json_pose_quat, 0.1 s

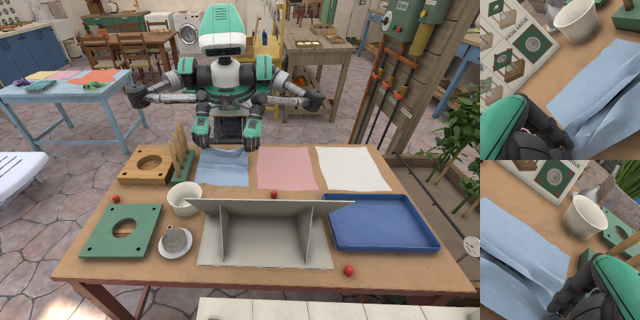R 469 -75 80, 2 2 -100, 99 -11 2, 0, tips 15 35 124, 20 48 125, 4 52 124, -13 46 122, -28 49 109. L 495 117 81, 1 -3 -100, -96 27 -2, 0, tips 14 -42 124, 22 -51 126, 5 -50 125, -13 -47 122, -27 -49 109. Base. Camera 1326 122 696, -77 -4 -63, -2 100 -3
{"right": {"position": [0.469, -0.075, 0.080], "rotation": [0.002, -0.745, -0.667, -0.015], "gripper": 0.000, "thumb": [0.015, 0.035, 0.124], "index": [0.020, 0.048, 0.125], "middle": [0.004, 0.052, 0.124], "ring": [-0.013, 0.046, 0.122], "little": [-0.028, 0.049, 0.109]}, "left": {"position": [0.495, 0.117, 0.081], "rotation": [0.008, 0.602, -0.798, 0.016], "gripper": 0.000, "thumb": [0.014, -0.042, 0.124], "index": [0.022, -0.051, 0.126], "middle": [0.005, -0.050, 0.125], "ring": [-0.013, -0.047, 0.122], "little": [-0.027, -0.049, 0.109]}, "base": [0.000, 0.000, 0.000]}

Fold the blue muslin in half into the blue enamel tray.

{"right": {"position": [0.478, -0.075, 0.101], "rotation": [-0.004, -0.736, -0.677, -0.023], "thumb": [0.016, 0.046, 0.120], "index": [0.020, 0.040, 0.122], "middle": [0.004, 0.051, 0.124], "little": [-0.027, 0.049, 0.109]}, "left": {"position": [0.500, 0.118, 0.102], "rotation": [0.003, 0.609, -0.793, 0.023], "gripper": 0.001, "thumb": [0.023, -0.091, 0.089], "index": [0.017, -0.020, 0.108], "middle": [0.005, -0.035, 0.116], "little": [-0.027, -0.050, 0.109]}}
